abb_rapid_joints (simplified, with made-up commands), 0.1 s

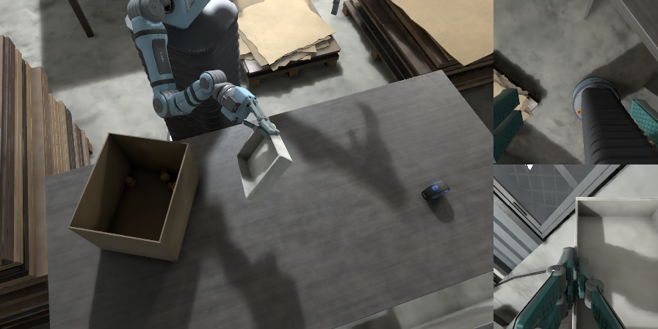R joints 34 36 108 1 -57 71, 583 -440 336, 93 -36 2, -26 -69 -67, 3. L joints 104 0 3 0 -108 0, 553 212 264, 0 0 -100, 0 -100 0, 120. Torso joints 412. Camera 762 -887 1068, -23 41 -88, 89 46 -2
T_ROB_R: MoveAbsJ [33.8,36.4,108.4,0.7,-56.8,71.4], v10, fine, tool0;
T_ROB_R: g_MoveTo 3.4;
T_ROB_L: MoveAbsJ [104.5,0.0,3.0,-0.1,-107.5,0.0], v10, fine, tool0;
T_ROB_L: g_MoveTo 120.0;
Set_torso [411.8];

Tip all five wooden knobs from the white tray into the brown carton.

T_ROB_R: MoveAbsJ [36.3,33.9,104.1,11.7,-55.3,58.2], v500, fine, tool0;
T_ROB_R: g_MoveTo 0.0;
T_ROB_L: MoveAbsJ [104.6,0.0,2.7,0.0,-107.4,-0.1], v20, fine, tool0;
